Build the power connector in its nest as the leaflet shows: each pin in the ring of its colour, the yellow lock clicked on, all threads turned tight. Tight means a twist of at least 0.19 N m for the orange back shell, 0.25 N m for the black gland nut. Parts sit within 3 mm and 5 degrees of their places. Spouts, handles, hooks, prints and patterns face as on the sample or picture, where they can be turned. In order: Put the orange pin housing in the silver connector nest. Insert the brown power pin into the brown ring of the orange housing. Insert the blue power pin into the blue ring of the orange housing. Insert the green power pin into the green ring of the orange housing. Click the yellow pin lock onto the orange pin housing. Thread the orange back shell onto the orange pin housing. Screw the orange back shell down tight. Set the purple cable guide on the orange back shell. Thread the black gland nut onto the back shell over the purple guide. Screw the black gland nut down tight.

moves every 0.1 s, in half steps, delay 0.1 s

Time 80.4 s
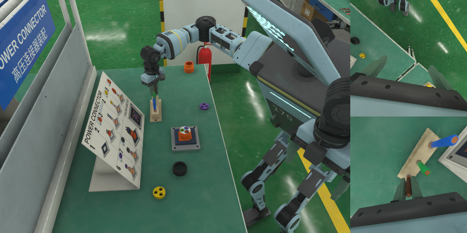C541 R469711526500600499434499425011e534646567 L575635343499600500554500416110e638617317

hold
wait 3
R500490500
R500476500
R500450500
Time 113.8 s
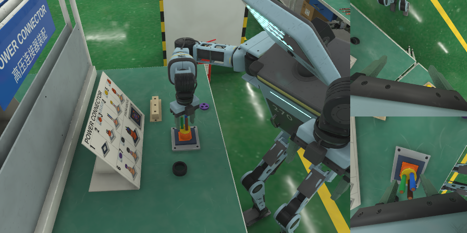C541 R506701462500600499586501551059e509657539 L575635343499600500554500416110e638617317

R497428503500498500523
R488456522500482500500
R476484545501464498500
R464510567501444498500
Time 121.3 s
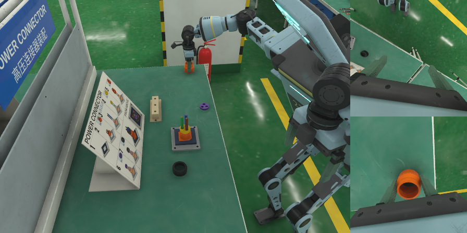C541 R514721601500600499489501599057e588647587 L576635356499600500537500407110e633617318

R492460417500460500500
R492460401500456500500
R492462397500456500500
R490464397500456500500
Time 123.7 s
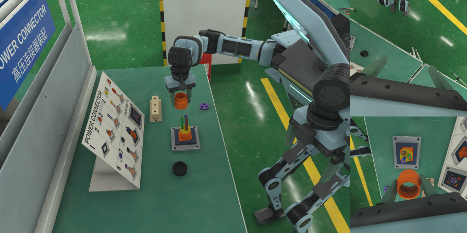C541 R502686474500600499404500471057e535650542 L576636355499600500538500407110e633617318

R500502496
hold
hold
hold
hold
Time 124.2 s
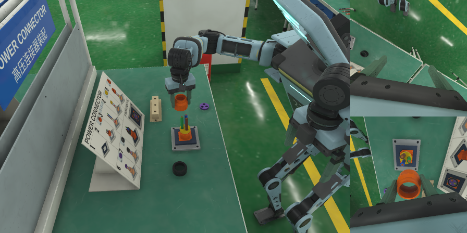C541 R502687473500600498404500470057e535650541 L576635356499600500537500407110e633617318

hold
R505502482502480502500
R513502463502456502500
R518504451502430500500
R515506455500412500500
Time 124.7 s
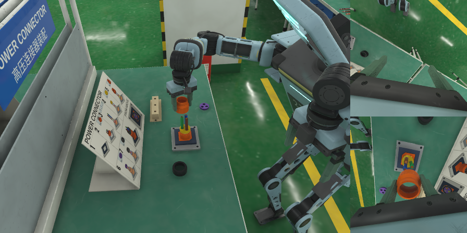C541 R504687467500600499418499443057e533650537 L576635355499600500538500407110e633617318

R510510469500404500500
R507514483500402500500
R504524494500404500500e500506500
R502536500500404500500e502510504
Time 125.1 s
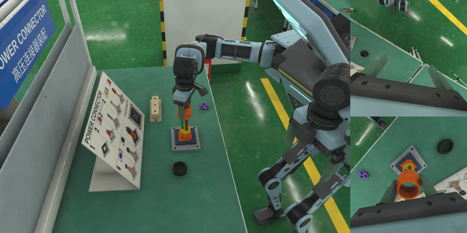C541 R506691462499600499475499403057e531652534 L576635356499600500537500407110e633617318

R500550504500402498500e503518508
R500558504500400498500
R498556504500400500500
R498548502500404500500
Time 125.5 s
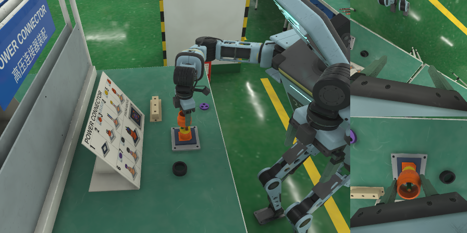C541 R506702463500600499547499411057e532656535 L576635356499600500537500407110e633617318

R500538502500422500500
R500530502500442500500
R500526502500468502500
R500522502
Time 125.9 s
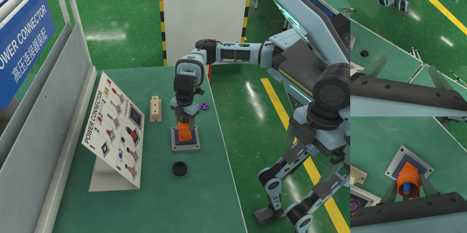C541 R506709463500600499580500440057e533660536 L576635356499600500537500407110e633617318

R500518500
R498514500
hold
hold
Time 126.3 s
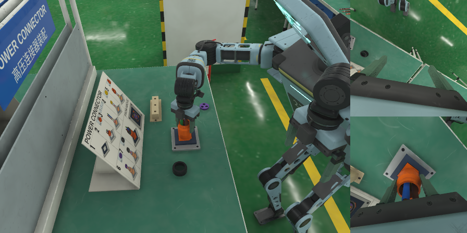C541 R506711463499600499580501440057e533660536 L576635356499600500537500407110e633617318

hold
R500506500498546498504
R500506498498592498500e500500500
R500504498500612500500
R498504498498614500500
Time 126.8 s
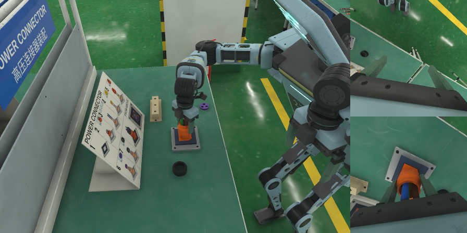C541 R506711463499600500548500412057e533660535 L576635356499600500537500407110e633617318

R498504498498614500500
R496504496498616500500
R496504496498616500500
R496504496498616502500
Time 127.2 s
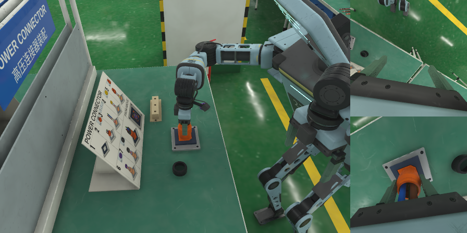C541 R506712462500600500467500406057e533662535 L576635356499600500537500407110e633617318

R494502498498614502500
R494502498498616502500e500500500
R494502498498616502500
R492502499498616502500
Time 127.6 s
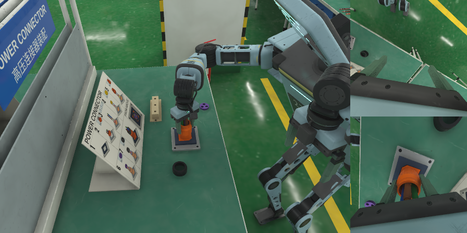C541 R506712462501600500408501460057e532663534 L576635356499600500537500407110e633617318

R492502499500616504500
R492502499500616504500
R494502502500614504500
R494502502500614504500
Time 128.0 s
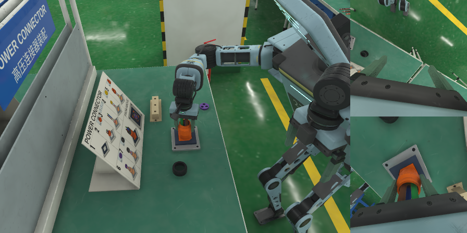C541 R505712462501600499409501542057e533665534 L576635356499600500537500407110e633617318

R494502504502614502500e500502500
R494502504502614502500
R496502504502614502500
R496502504502616502500
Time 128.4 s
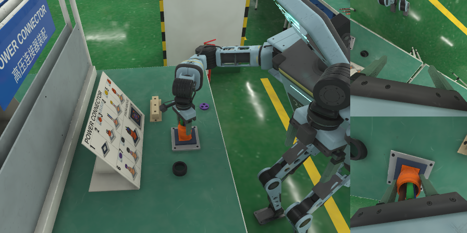C541 R505712462500600499469501595057e533666534 L576635356499600500538500407110e633617318

R498502504502616502500
R498502504502614502500
R498502504500614500500
R500502504500614500500e502502504
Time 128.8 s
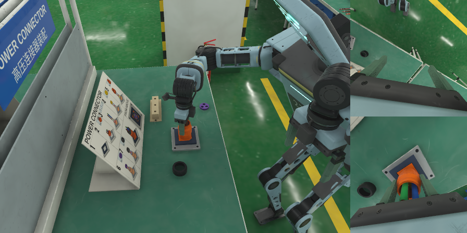C541 R505712463500600499550501587057e533668534 L576635356499600500537500407110e633617318

R500502502500616500500
R500502500502600500510
R500502498502522500508
R500502496500438500500
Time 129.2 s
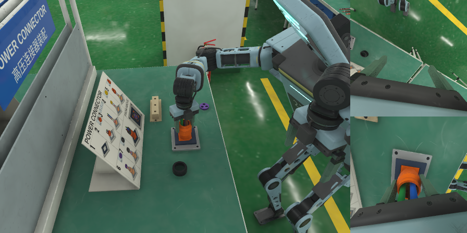C541 R505712463500600499595501532067e534669534 L576635356499600500537500407110e633617318

R500500496500396500500
R500498498500390500500
R500498500500388500500
R500500500500388500500
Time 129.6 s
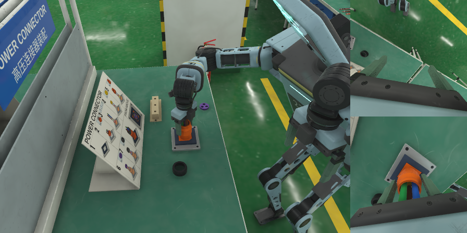C541 R505712463500600499548501588065e533668534 L576635356499600500537500407110e633617318

R500502500500388500500e498486502
R500500500502388500500
R500498500500388500500
R502500500500386500500
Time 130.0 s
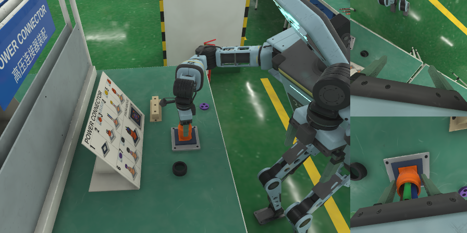C541 R505712463500600499467500595065e533665534 L576635356499600500537500407110e633617318

R500500502500388500500
R500500500500388500500
R500500500500388500500
R500500500502388500500
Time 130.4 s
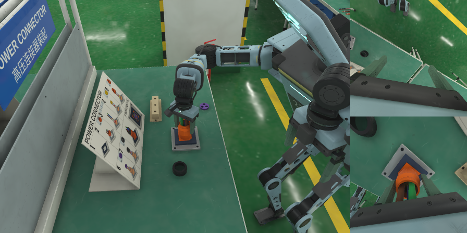C541 R505712463500600499408500540065e533665535 L576635356499600500537500407110e633617318

R500500500502388500500e498488500
R500500500500388498500
R500500500500388498500
R500500500500386500500
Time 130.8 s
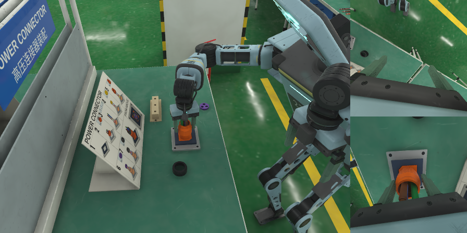C541 R505712463500600499409500459065e533663535 L576635356499600500537500407110e633617318

R500500500500386500500
R500500500500386500500
R500500500500388500500e500492502
R500500500500404500486
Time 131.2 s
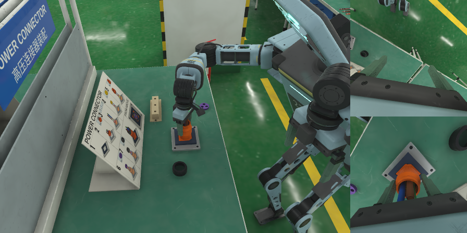C541 R505712463499600499469499405065e533662535 L576635356499600500537500407110e633617318

R500500500500478500500
R500500500500562500500
R500500500500602500500
R500502500500610500500
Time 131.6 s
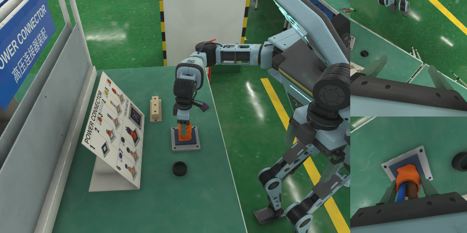C541 R505712463500600499467499406057e533662535 L576635356499600500537500407110e633617318

R498502500500610500493e500500500
R498500500500610500504
R498500498500610500500
R498502498500610502500
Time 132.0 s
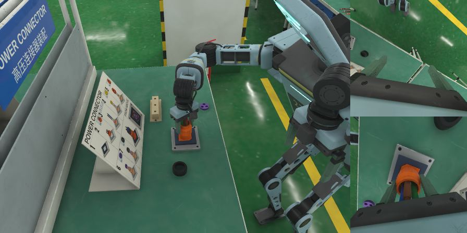C541 R505712463500600500409500459057e533663535 L576635356499600500537500407110e633617318

R498502498500610502500
R496502498498610502500
R496502498498610502500
R496502498500610502500e500502500
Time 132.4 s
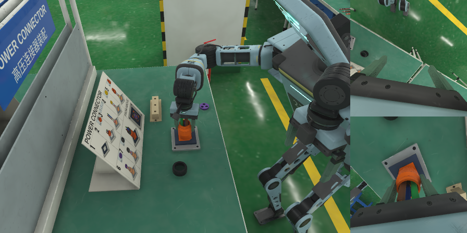C541 R506712463501600499408501538057e533665535 L576635356499600500537500407110e633617318

R496502498500610502500
R496502500500610502500
R494502500500610502500
R494502500500610502500
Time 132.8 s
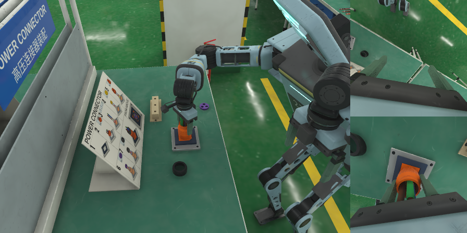C541 R506712463501600499463501593057e533666534 L576635356499600500538500407110e633617318

R494502500500612502500
R496502500500610502500
R496502502500610502500e500502498
R496502502500612502500
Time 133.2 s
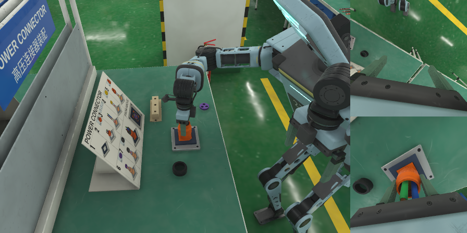C541 R506712462501600499543501590057e533668534 L576635356499600500537500407110e633617318

R496502502500610502500
R496502502500610502500
R496502502500612502500
R496502502500602502500
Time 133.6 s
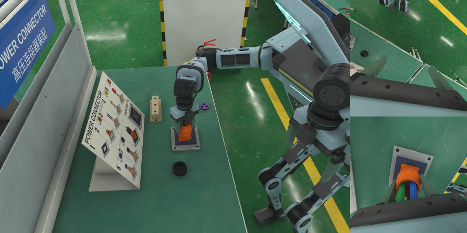C541 R506712462500600499595500531057e534670534 L576635355499600500537500407110e633617318

R496502502500566500500
hold
hold
hold
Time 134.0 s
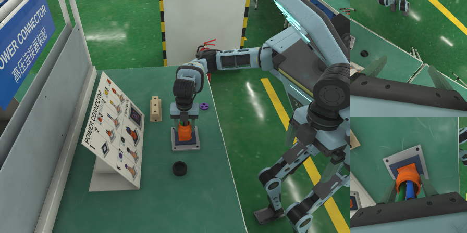C541 R505712462500600499600500492057e534670533 L576635356499600500537500407110e633617318

R498502502500456502510
R498500502500410502508
R498500502502390500500e498484504
R500500500502388500500
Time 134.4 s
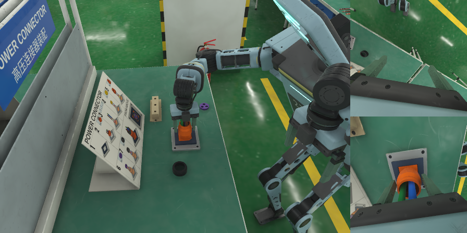C541 R505713463500600499594501533065e533669534 L576635356499600500537500407110e633617318

R500500500500390500500
R500500500500390500500
R500500500500390500500
R500500500500392500500
